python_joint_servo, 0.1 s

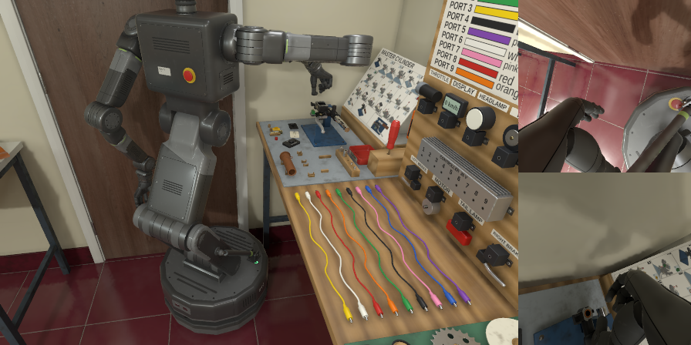R joints 83 57 -99 111 44 -72 75, 485 -290 971, -4 -11 -99, 98 -21 -2, 13, tips 17 27 107, 17 67 108, 6 43 74, -10 40 66, -22 39 59. L joints -44 6 1 76 3 -39 89, -70 257 532, -11 -55 -83, 5 -84 54, 96, tips 15 12 123, 21 -106 124, 4 -106 125, -13 -107 122, -28 -104 102. Torso joints 383. Base. Camera -915 -744 1484, 74 40 -54, 47 -88 0
right.servo_j([1.450, 0.998, -1.729, 1.931, 0.760, -1.254, 1.304])
right.gripper.move(0.013)
right.move_thumb(0.017, 0.027, 0.107)
right.move_index(0.017, 0.067, 0.108)
right.move_middle(0.006, 0.043, 0.074)
right.move_ring(-0.010, 0.040, 0.066)
right.move_little(-0.022, 0.039, 0.059)
left.servo_j([-0.772, 0.112, 0.024, 1.335, 0.059, -0.684, 1.558])
left.gripper.move(0.096)
left.move_thumb(0.015, 0.012, 0.123)
left.move_index(0.021, -0.106, 0.124)
left.move_middle(0.004, -0.106, 0.125)
left.move_ring(-0.013, -0.107, 0.122)
left.move_little(-0.028, -0.104, 0.102)
torso.move(0.383)
base.move(0.000, 0.000, 0.000)

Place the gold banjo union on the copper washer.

right.servo_j([1.453, 0.989, -1.728, 1.941, 0.757, -1.272, 1.315])
left.servo_j([-0.769, 0.122, 0.022, 1.324, 0.077, -0.675, 1.551])
base.move(-0.010, 0.020, -0.023)
